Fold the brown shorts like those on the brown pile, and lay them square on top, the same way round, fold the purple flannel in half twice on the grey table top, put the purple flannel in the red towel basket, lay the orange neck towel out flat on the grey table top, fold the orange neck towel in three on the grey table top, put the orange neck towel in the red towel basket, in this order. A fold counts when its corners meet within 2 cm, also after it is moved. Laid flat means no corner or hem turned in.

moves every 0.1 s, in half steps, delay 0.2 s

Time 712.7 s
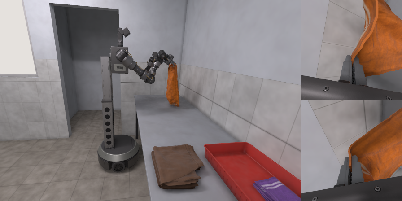C518 R576522677576549542449586493003e501564642 L565524718586550487449586493003e481567733

R517424505502500491500 L518424507501500494500
R515424505 L522420506501500494500
R515424505500500492500 L524418505502500491500
R515424505500500492500 L524414505502500491500
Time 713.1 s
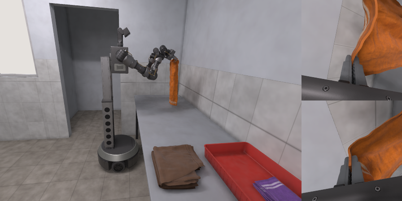C518 R580507679579544543454588493003e507554645 L568510719588546486453588493003e488558731

R513424505500500492500e524442509 L524412505500500492500
R511430504501500494500e524444505 L522416506501500494500
R509440502501500494500 L519426504501500494500
R506456501 L515446501
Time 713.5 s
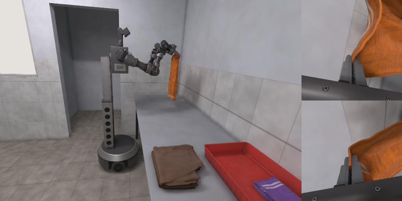C518 R583493680581541543458590494003e513543647 L573494720590542487457590494003e495545731

R504470501501500496500 L510464500
L504482501
R500494500 L500492502500500498500
R498498500
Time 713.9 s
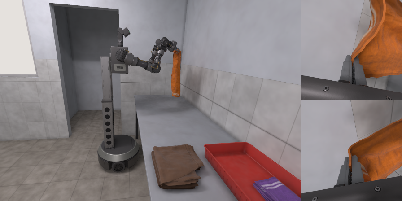C518 R584485680582539543460591494003e515535648 L576484720591540487459591494003e499536730

hold
L500500498
hold
hold
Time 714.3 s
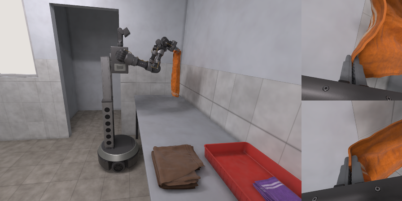C518 R584485680582538543460592494003e515535648 L576484721591539487460591494003e499535730

hold
hold
hold
hold
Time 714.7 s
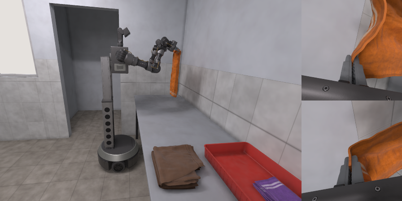C518 R584485680582538543460592494003e515535648 L576484720591539487460591494003e499535730

hold
hold
hold
hold
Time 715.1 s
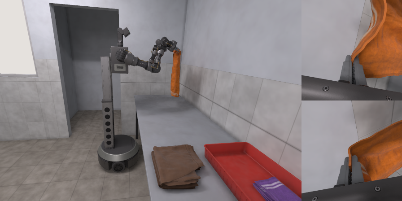C518 R584485680582538543460592494003e515535648 L576484721591539487460591494003e499535730

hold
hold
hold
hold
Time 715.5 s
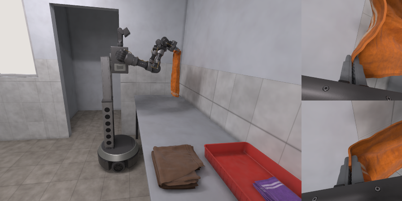C518 R584485680582538543460592494003e515535648 L576484721591539487460591494003e499535730

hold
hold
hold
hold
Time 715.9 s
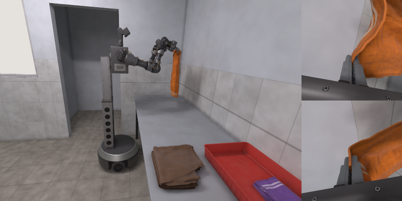C518 R584485680582538543460592494003e515535648 L576484720591539487460591494003e499535730

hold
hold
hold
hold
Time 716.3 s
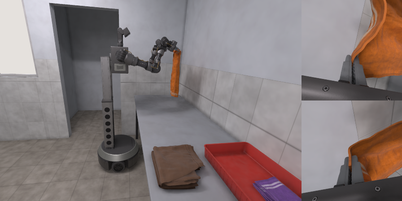C518 R584485680582538543460592494003e515535648 L576484721591539487460591494003e499535730

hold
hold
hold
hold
